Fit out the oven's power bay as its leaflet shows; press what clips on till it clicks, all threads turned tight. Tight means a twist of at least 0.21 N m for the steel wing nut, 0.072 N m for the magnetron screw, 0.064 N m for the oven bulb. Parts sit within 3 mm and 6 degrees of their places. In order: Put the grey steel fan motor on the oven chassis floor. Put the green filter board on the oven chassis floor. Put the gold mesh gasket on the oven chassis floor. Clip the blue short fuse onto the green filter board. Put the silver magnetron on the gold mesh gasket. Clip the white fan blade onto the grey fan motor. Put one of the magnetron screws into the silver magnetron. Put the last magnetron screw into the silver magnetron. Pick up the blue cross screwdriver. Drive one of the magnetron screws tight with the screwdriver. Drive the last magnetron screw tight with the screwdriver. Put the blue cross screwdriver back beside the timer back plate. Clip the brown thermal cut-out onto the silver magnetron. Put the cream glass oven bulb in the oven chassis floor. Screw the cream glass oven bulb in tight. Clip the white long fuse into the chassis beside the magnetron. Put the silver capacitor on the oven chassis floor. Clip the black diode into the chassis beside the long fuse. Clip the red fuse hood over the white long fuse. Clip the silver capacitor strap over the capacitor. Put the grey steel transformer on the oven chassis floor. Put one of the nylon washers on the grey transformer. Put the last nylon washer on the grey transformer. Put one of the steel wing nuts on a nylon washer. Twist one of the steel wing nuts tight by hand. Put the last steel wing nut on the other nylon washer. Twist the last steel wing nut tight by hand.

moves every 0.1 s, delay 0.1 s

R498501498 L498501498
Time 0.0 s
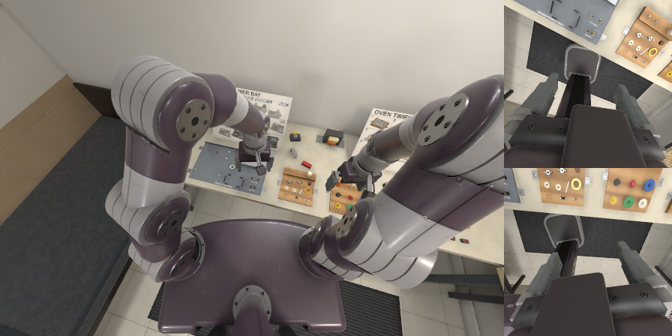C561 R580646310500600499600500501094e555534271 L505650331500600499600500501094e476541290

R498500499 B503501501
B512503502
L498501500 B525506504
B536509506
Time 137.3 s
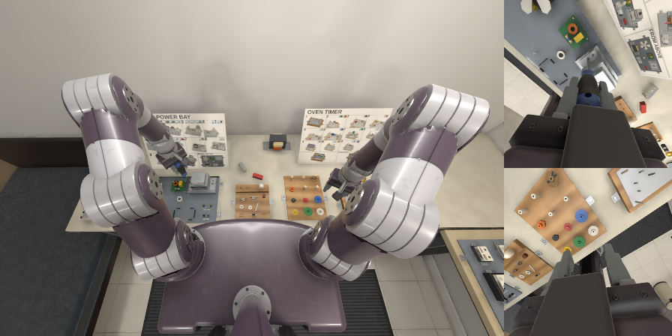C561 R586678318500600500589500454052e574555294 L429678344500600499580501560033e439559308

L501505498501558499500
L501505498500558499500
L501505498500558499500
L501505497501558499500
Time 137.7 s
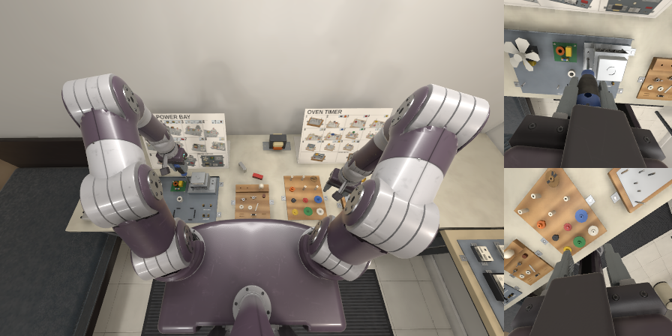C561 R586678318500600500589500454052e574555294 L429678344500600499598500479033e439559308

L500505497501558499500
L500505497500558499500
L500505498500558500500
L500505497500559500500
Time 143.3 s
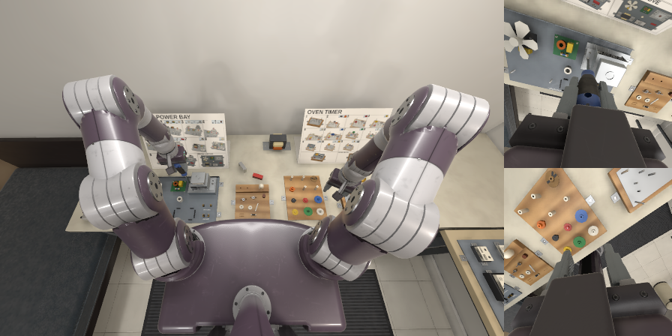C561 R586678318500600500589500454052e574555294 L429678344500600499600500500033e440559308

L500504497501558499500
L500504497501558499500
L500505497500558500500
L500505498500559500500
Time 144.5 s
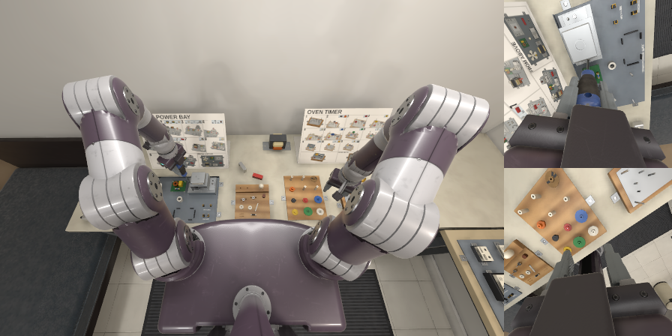C561 R586678318500600500589500454052e574555294 L429678344500600499454499411033e439559307

L499501499
L499498499500498500500
L500497499500487500500
L500498498501474500500
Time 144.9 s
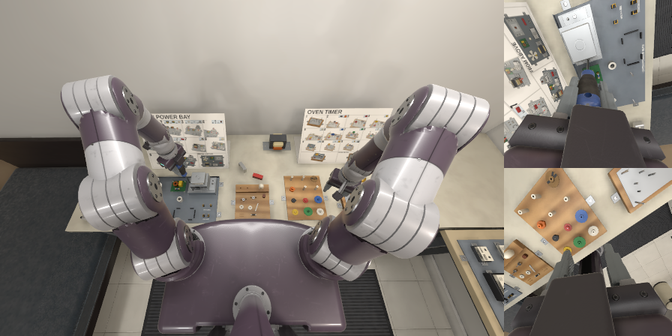C561 R586678317500600500589500454052e574555293 L429678343500600499455499411033e440559307

L501499498501459501500
L501500498500448500500
L500501499500444500500
L500501499500443500500
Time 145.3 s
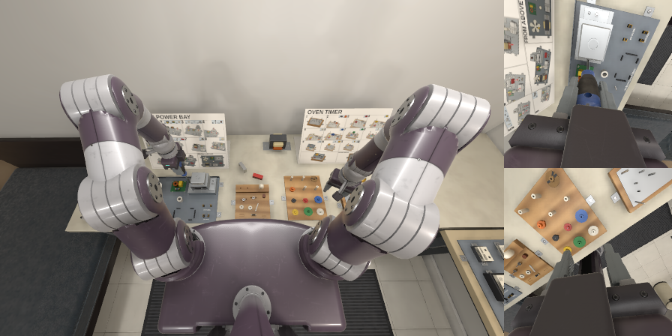C561 R586678317500600500589500454052e574555293 L429677343500600500511500401033e440559306

L500500499500444500500
L500500499500444500500
L499500499500443500500
L499500499500443500500
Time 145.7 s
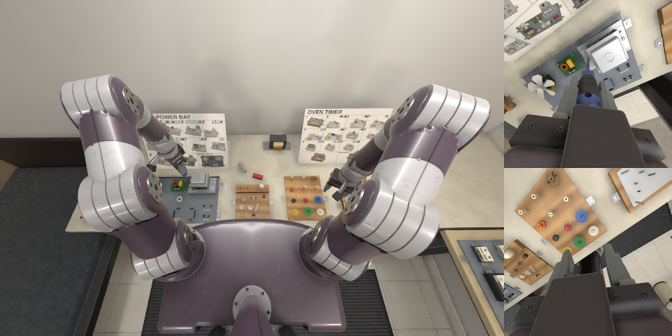C561 R586678317500600500589500454052e574555293 L429677344500600499582500443033e440559306

L499501499500443500500
L499501499500443500500
L499501498501443500500
L500500498501443500500
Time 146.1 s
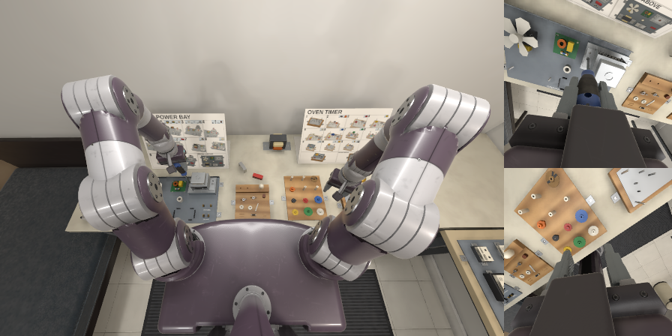C561 R586678317500600500589500454052e574555293 L429678344500600499597500526033e440559307

L500500498500443500500
L499500498500443500500
L499501498501443500500
L499501498501444500500
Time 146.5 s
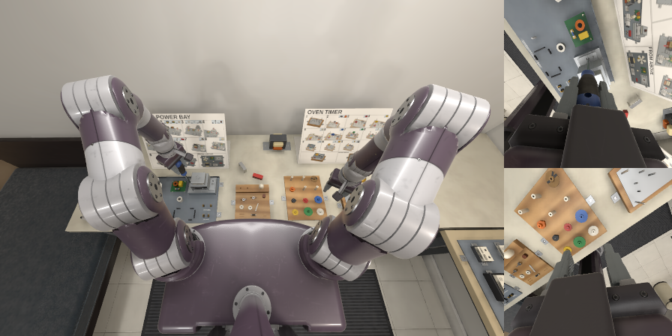C561 R586678317500600500589500454052e574555293 L428678344500600499533501594033e439559306

L499500497500443500500
L500500497500443500500
L500500497501443500500
L500500498501445500500
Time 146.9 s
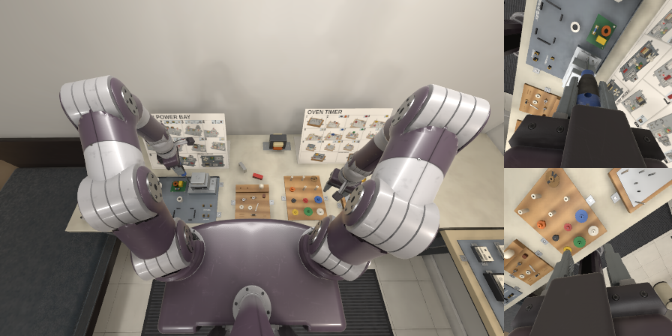C561 R586678317500600500589500454052e574555293 L428678344500600499450501587033e439559306

L500500498500454500500
L500501498500466500500
L500503498500481501500
L500505498500496501500
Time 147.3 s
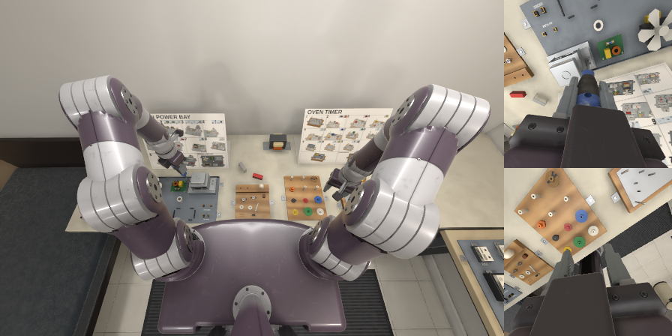C561 R586678317500600500589500454052e574555293 L428678343501600499411501545033e439559306

L500505499501512500500
L499504499501527500500
L499504500501542499500
L499504500501553499500
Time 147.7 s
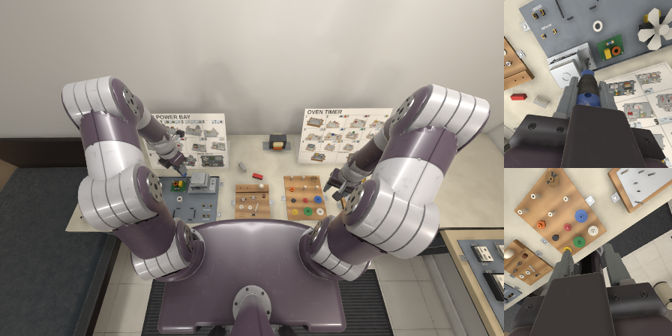C561 R586678318500600500589500454052e574555294 L428678344500600499418501557033e439560307

L500504500501557500500
L500504500501558500500
L500504500501558499500
L500504499501558499500
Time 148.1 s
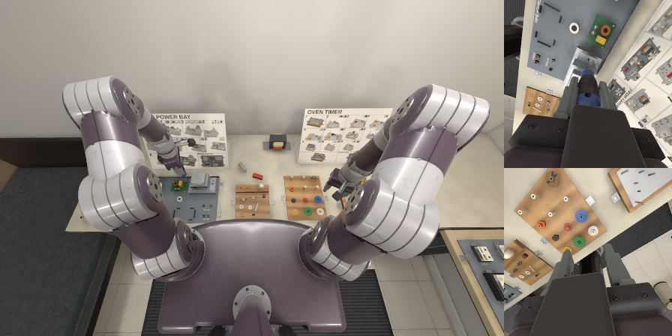C561 R586678318500600500589500454052e574555294 L428678344500600498485501599032e439560307

L500504499501558499500
L501504499501558499500
L501504499501559500500
L501504499501558500500
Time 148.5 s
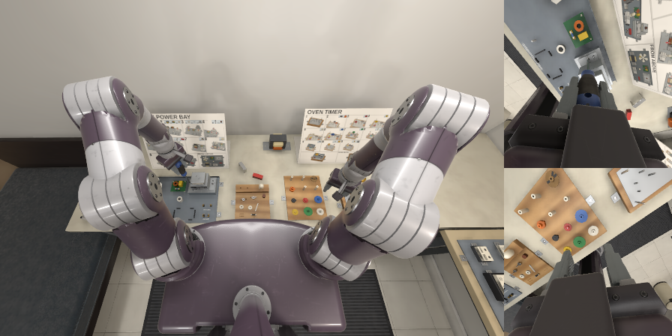C561 R586678318500600500589500454052e574555294 L428678344500600499565501576032e439560307

L501504499500558499500
L500504499500558499500
L500504498501558499500
L501504497501558499500
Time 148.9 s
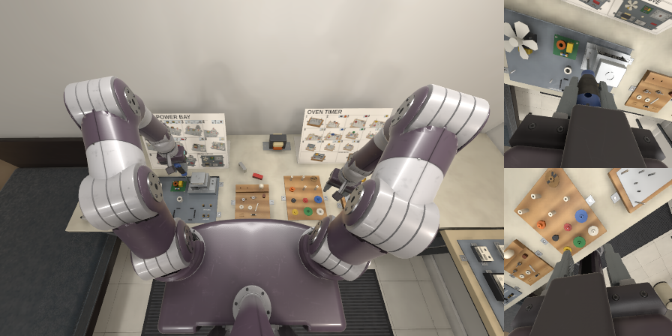C561 R586678318500600500589500454052e574555294 L429678344500600498600500500032e440560308

L501504497501558500500
L500504498501558500500
L500505498500558500500
L499505498500558500500
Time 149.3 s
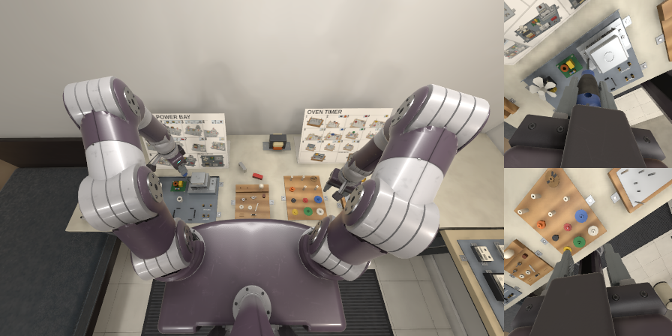C561 R586678318500600500589500454052e574555294 L429678344500600499565499424032e439560307

L499505497501558500500
L499505497501556500500
L499505498501548500500
L499505498501536500500
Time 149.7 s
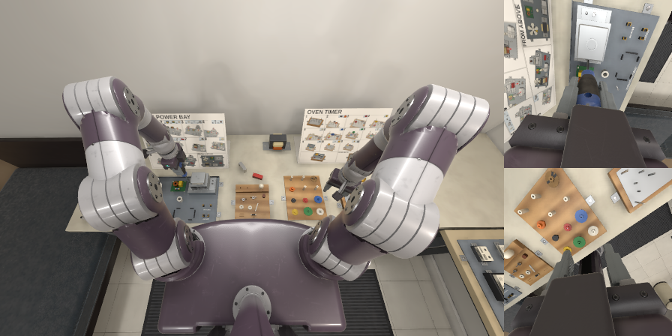C561 R586678318500600500589500454052e574555294 L429678344500600499477499403032e439560307

L499505498501520500500
hold
hold
L499501499501501500500
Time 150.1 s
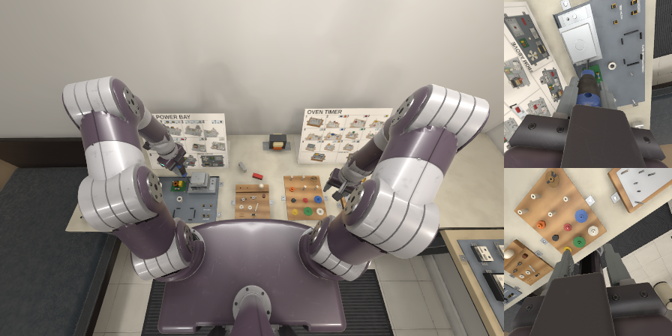C561 R586678318500600500589500454052e574555294 L429678344500600499454499411032e439560307

L499498499501499500500
L499498499501487500500
L500498499501474500500
L500499498501460501500
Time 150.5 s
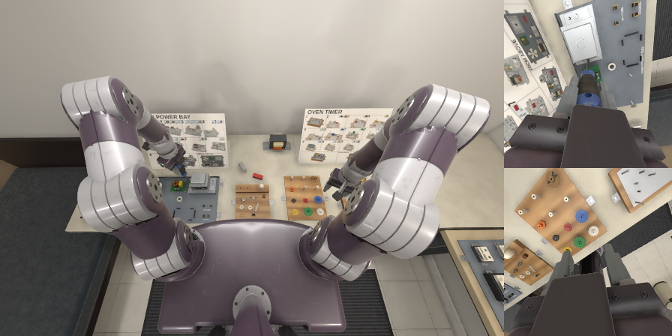C561 R586678317500600500589500454052e574555293 L429678343501600499462499408033e440559306

L501500498500449501500
L501501499500444500500
L500501499500443500500
L500500499500442500500
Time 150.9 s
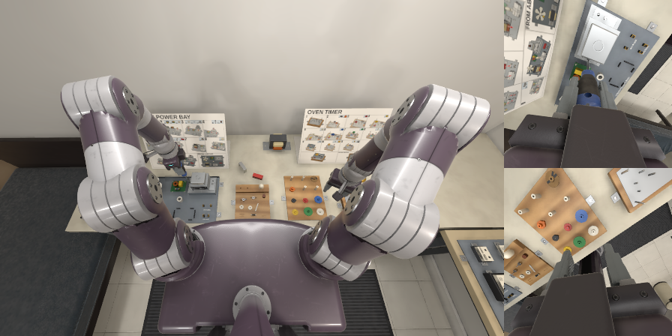C561 R586678317500600500589500454052e574555293 L429678344500600500531500405033e440559306

L500500499500443500500
L499500499500444500500
L499501498500443499500
L499501499500443500500
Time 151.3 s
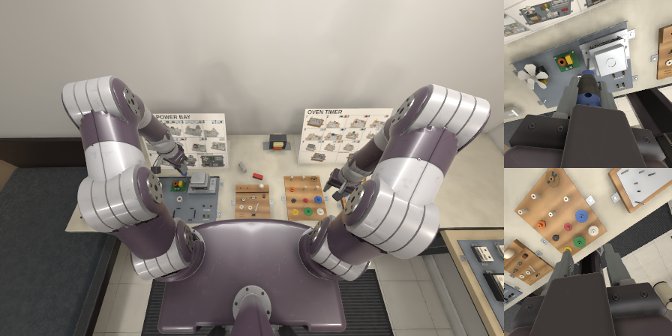C561 R586678317500600500589500454052e574555293 L429678344500600499596500472033e440559306

L499500499500443500500
L499500499501443500500
L499500498501443500500
L500500498500443500500
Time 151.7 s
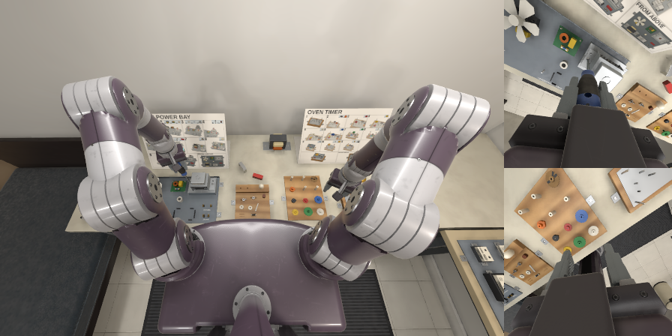C561 R586678317500600500589500454052e574555293 L429678344500600499583500555033e440559306

L500500498500443500500
L499501498500444500500
L499501498501443500500
L499501497501443500500
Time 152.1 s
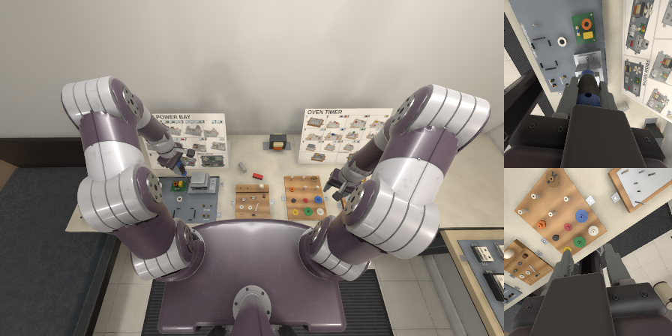C561 R586678317500600500589500454052e574555293 L428678344500600499524501597033e439559306

L500500498501443500500
L500500498500443500500
L500501498500445500500
L500501497501454500500
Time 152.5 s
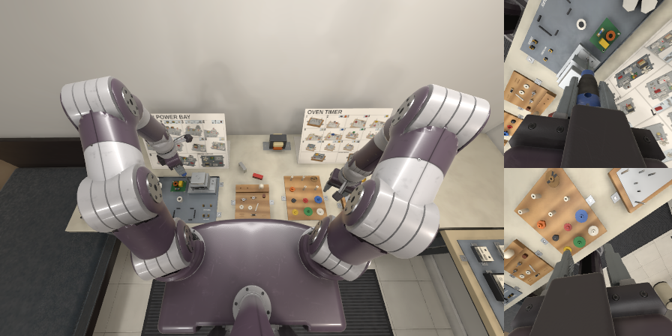C561 R586678317500600500589500454052e574555293 L428678344500600499441501581033e439559306

L500501498501465500500
L500503498500481500500
L500505499500496500500
L500505499501512500500
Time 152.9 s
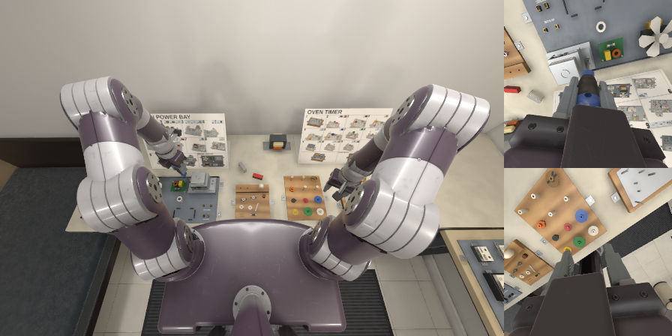C561 R586678317500600500589500454052e574555294 L428678343500600499409501540033e439560307

L500504499501527500500
L499504500501542500500
L499504500501553499500
L499504500501557499500
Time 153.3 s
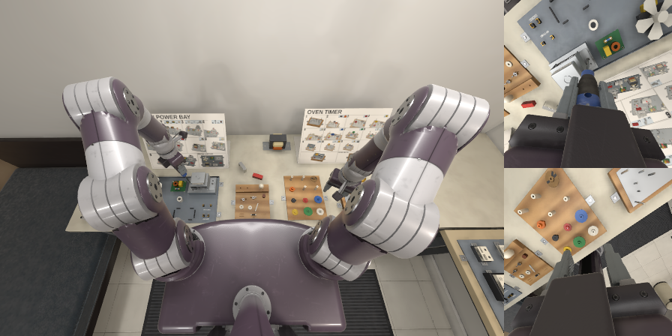C561 R586678318500600500589500454052e574555294 L428678344500600498437501577032e439560307

L500504500502558499500
L501504499502558500500
L501504499502558500500
L500504500501558499500
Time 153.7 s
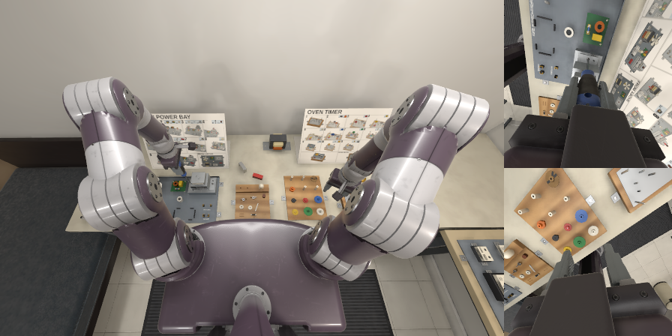C561 R586678318500600500589500454052e574555294 L428678344500600499507501600032e439560307

L500504500501558499500
L501504499501558499500
L501504499501558500500
L501504499501558500500
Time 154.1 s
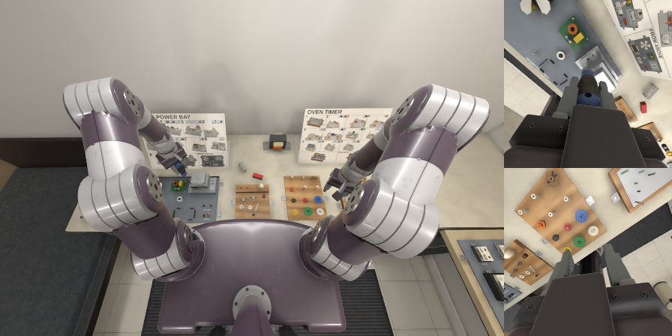C561 R586678318500600500589500454052e574555294 L429678344500600499586501551032e440560307

L501504498501558499500
L501504498501558499500
L500504498501558499500
L500504498501558499500
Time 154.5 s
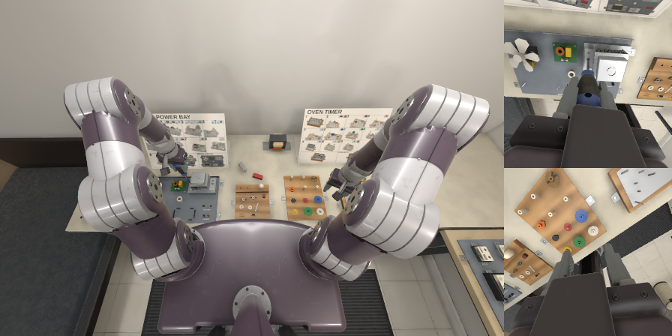C561 R586678318500600500589500454052e574555294 L429679344500600499598500479032e440560307

L500504497501559500500
L500504497501559500500
L500504498501558500500
L499504498501558500500
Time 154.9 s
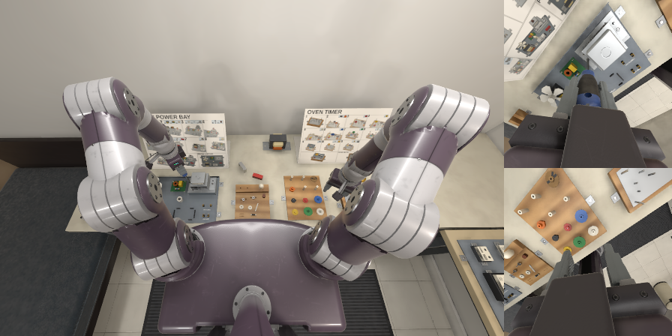C561 R586678318500600500589500454052e574555294 L429679344501600499537499407032e439560307

L499504498501556500500
L499504498501548500500
L499504499501536500500
L499504499501520500500
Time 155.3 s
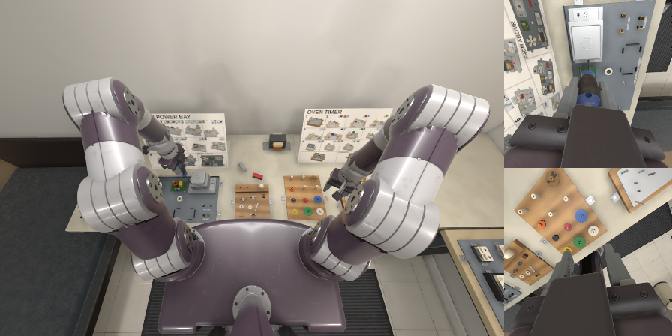C561 R586678318500600500589500454052e574555294 L429679344501600499470499405032e439560307

hold
hold
L499501499
L499499499501499500500
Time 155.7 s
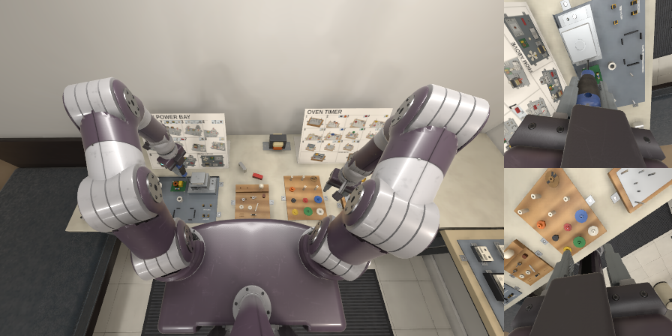C561 R586678318500600500589500454052e574555294 L429679344501600499455499411032e439560307

L500498499501488500500
L500498499501474501500
L500499499501459501500
L500500499501449501500
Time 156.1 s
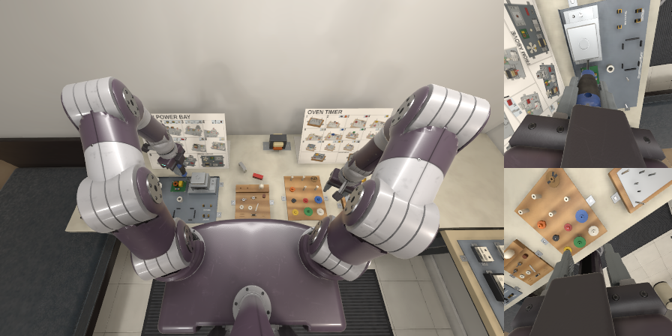C561 R586678317500600500589500454052e574555293 L429678343501600499473499404032e440559306

L500500499500445500500
L500501499500443500500
L500501499500442500500
L500501499500443500500
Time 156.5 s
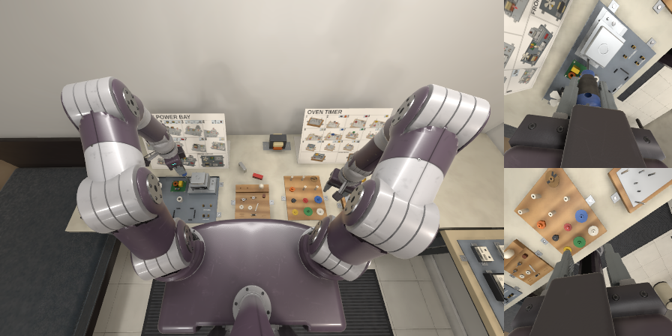C561 R586678317500600500589500454052e574555293 L429678344500600500551500414032e440559306

L500500499500444500500
L499500498500443500500
L499500498500443500500
L499501499500443500500
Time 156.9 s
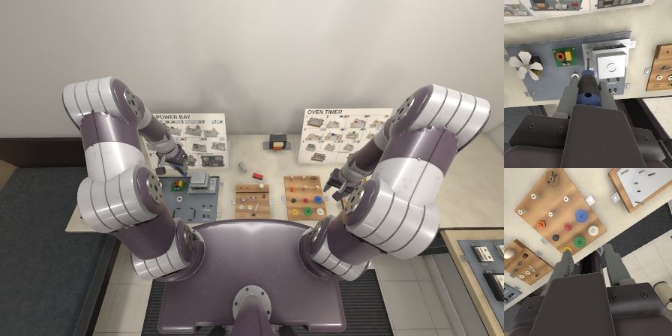C561 R586678317500600500589500454052e574555293 L429678344500600499598500483032e440560306

L499501499501443500500
L499500498501443500500
L499500498500443500500
L499501498500443500500
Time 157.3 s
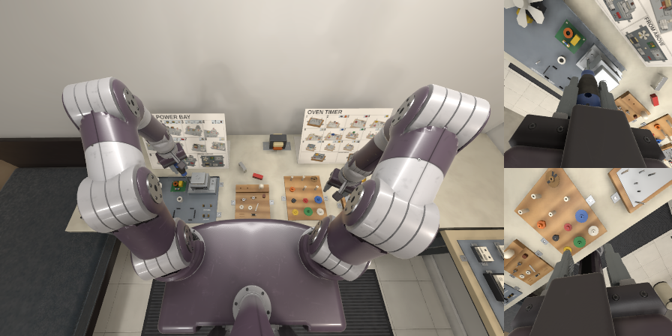C561 R586678317500600500589500454052e574555293 L429678344500600499577500564032e440560306

L500501498501443500500
L500500498501443500500
L500500498501443500500
L500501498501443500500
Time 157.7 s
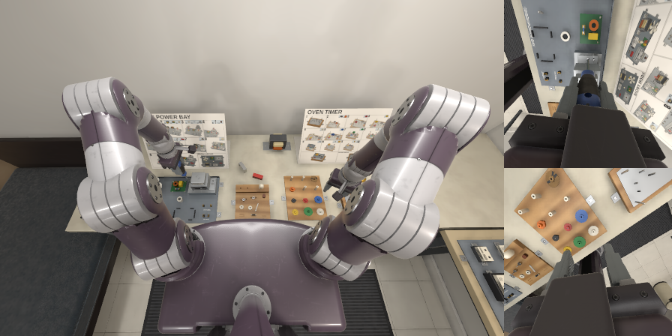C561 R586678317500600500589500454052e574555293 L428678344500600499502501600032e440560306

L500501498501443500500
L500501498501445500500
L500501498501454500500
L500501498501465500500
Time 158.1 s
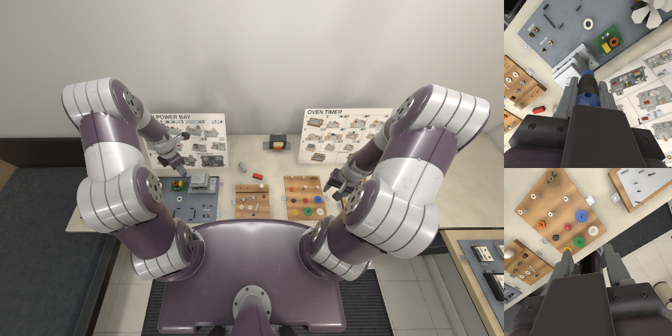C561 R586678317500600500589500454052e574555293 L428678344500600499426501567032e439560306

L500503498501481500500
L499505499501496500500
L499505499501513500500
L499504499501527500500
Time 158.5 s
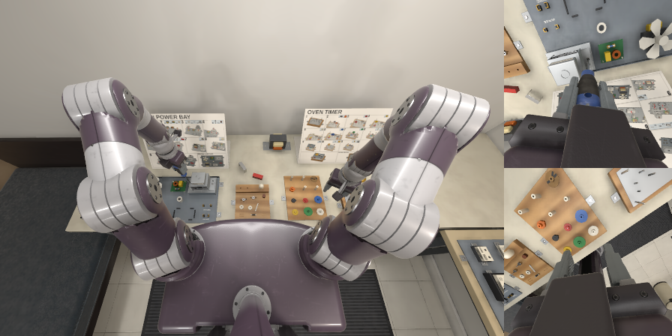C561 R586678317500600500589500454052e574555294 L428679344500600498409501541032e439560307

L500504500501542500500
L500504500501553500500
L499504500501557499500
L499504500501558499500
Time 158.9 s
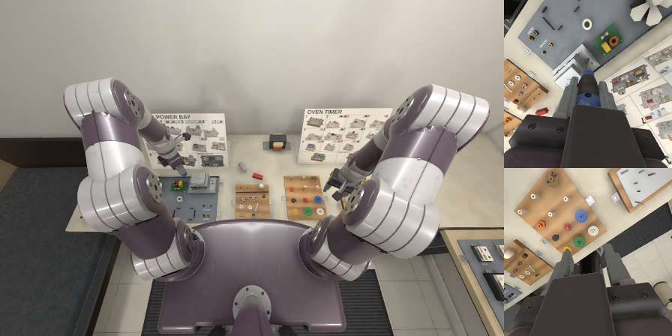C561 R586678318500600500589500454052e574555294 L428679344500600498445501584032e439560307

L500504500501558499500
L501504499502559500500
L501504499502558499500
L500504500501558499500
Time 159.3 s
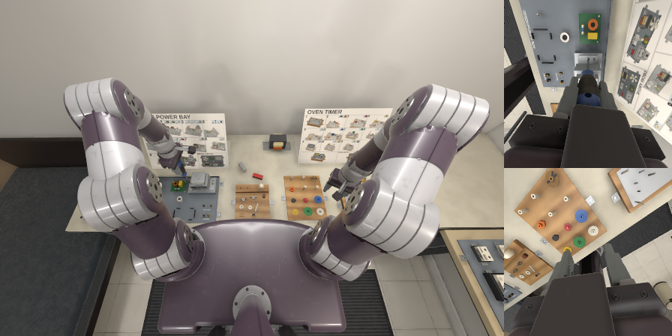C561 R586678318500600500589500454052e574555294 L428679344500600499528501596032e439560307

L500504500501558499500
L501504499501558499500
L501504499501558500500
L501504498501558500500
